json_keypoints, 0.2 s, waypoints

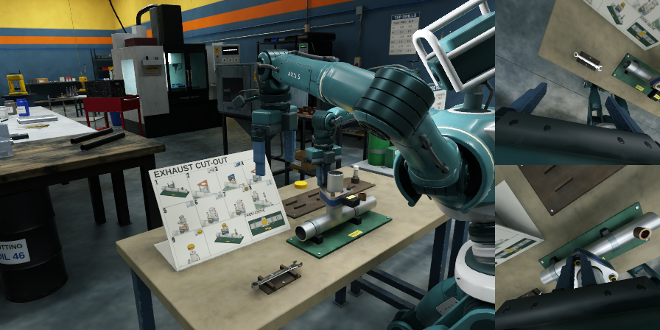R 429 -36 154, -1 -1 -100, -54 -84 1, 12. L 352 370 335, 0 0 -100, 0 -100 0, 110. Base. Camera -59 1002 554, 59 -76 -28, -80 -60 -4
{"right": {"points": [429.9, -35.2, 273.8, 437.5, -22.5, 153.6, 420.1, -49.8, 154.0]}, "left": {"points": [351.9, 370.2, 455.3, 352.0, 305.2, 335.2, 351.8, 435.2, 335.3]}, "base": [0.0, 0.0, 0.000]}

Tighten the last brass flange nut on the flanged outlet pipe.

{"right": {"points": [428.2, -35.9, 273.8, 439.7, -29.2, 153.6, 414.6, -45.4, 154.0]}, "left": {"points": [351.7, 370.4, 455.4, 351.8, 305.5, 335.4, 351.6, 435.5, 335.4]}, "base": [0.1, 0.0, 0.000]}
